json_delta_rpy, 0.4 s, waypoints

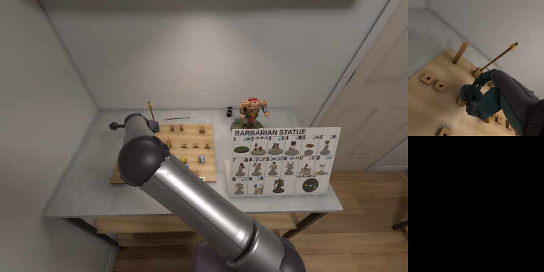R 615 404 85, 0 0 -100, 100 -1 0, 46, tips 15 14 124, 24 75 125, 6 75 125, -10 40 59, -21 40 53. Base. Camera 21 155 759, 66 -2 -75, -3 -100 0

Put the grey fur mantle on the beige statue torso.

{"arm": {"position": {"x": 17.8, "y": -83.5, "z": 52.9}, "rotation": {"roll": -0.1, "pitch": 0.1, "yaw": 0.5}, "grip": 0.32, "thumb": {"thumb_x": 0.8, "thumb_y": 20.1, "thumb_z": -3.3}, "index": {"index_x": -1.3, "index_y": -10.9, "index_z": -2.1}, "middle": {"middle_x": -0.3, "middle_y": -10.9, "middle_z": -2.8}, "ring": {"ring_x": 0.0, "ring_y": 1.0, "ring_z": -1.7}, "little": {"little_x": 0.0, "little_y": 1.2, "little_z": -2.0}}}
